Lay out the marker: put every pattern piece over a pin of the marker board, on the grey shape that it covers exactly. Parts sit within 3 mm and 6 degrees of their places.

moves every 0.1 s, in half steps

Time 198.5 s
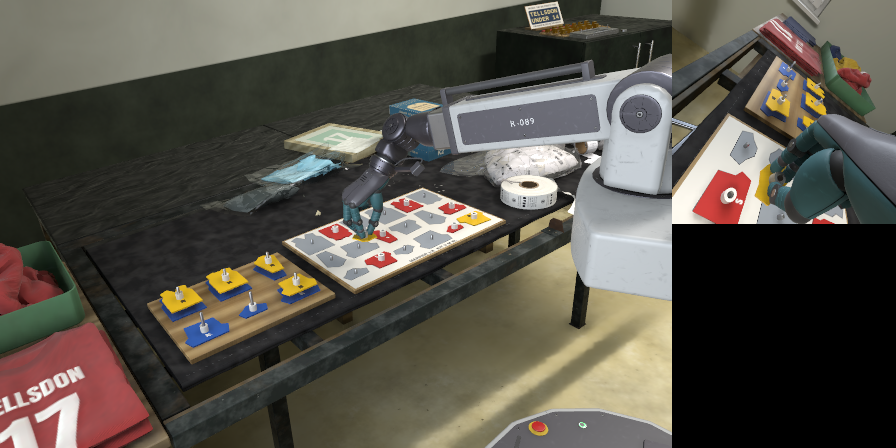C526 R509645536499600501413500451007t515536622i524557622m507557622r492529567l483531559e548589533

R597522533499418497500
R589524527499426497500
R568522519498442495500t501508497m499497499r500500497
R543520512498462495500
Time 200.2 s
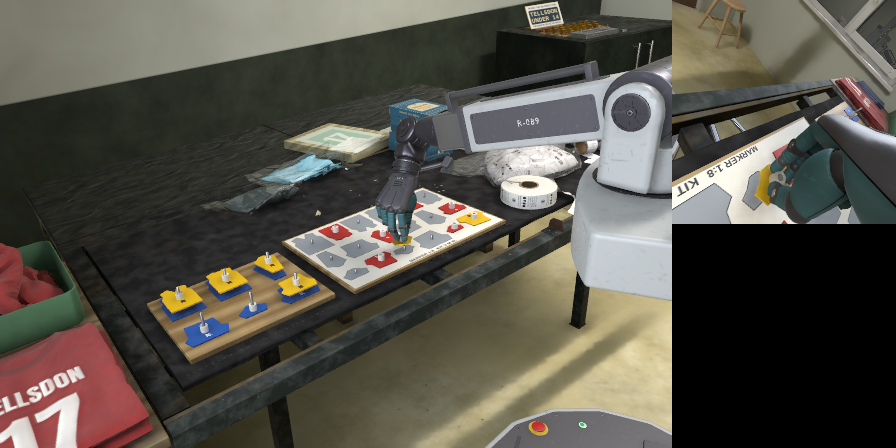C526 R528652541500600500449500414007t515536622i524557622m506557622r492529567l483531560e554595548

R504518502
R502516501
R499518502
R499518502t501504498i499497499m500498499r500500499l500500501
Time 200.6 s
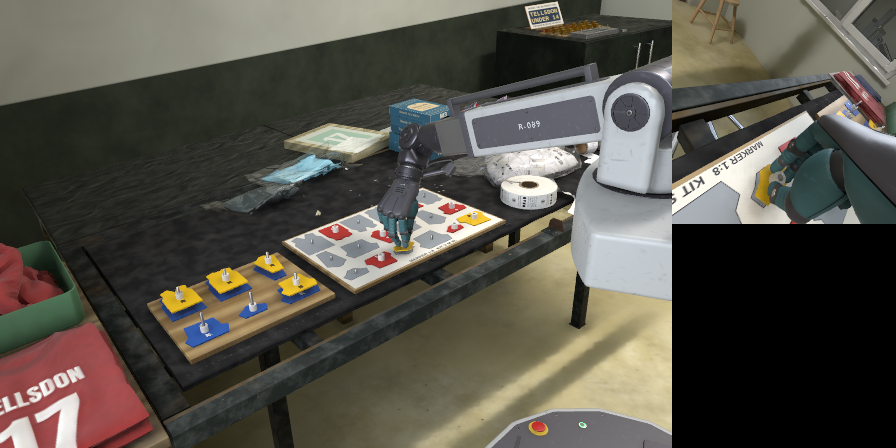C526 R529656541500600500445500416007t515536622i524557622m506557622r492529567l483531560e556598548

R500516500t500501500i500499500m500499500r500500499
R500514500t500499500i500501500m500501500r499500500l501500500
Rr499500500l501500500
R497506501t500499500i500501500m500501500r500500499
Ri500501500m500502500r500500499
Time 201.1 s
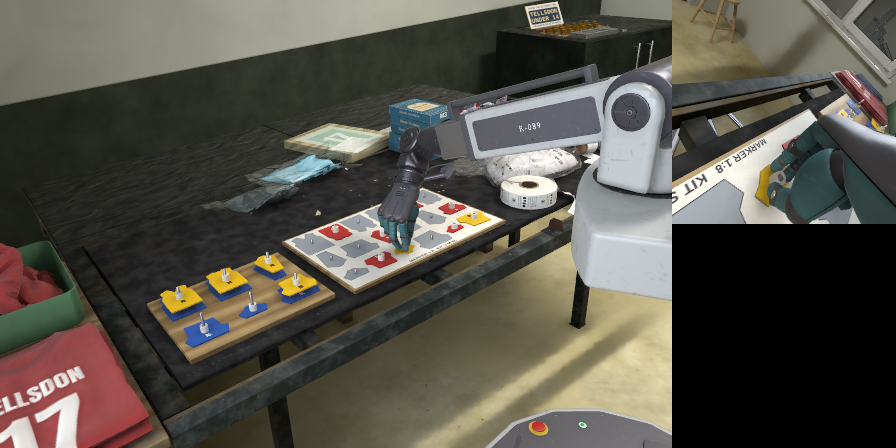C526 R529658541500600500445500416009t515535621i524559622m506558622r492529567l482530560e556600548

Rt500496500i500503500m500504500
Rt500492500i500507500m500510500r500500503l500500502
R499502502t500489501i500508500m500512500r500501507l500501506
R499496502t499488502m500512501l500501505
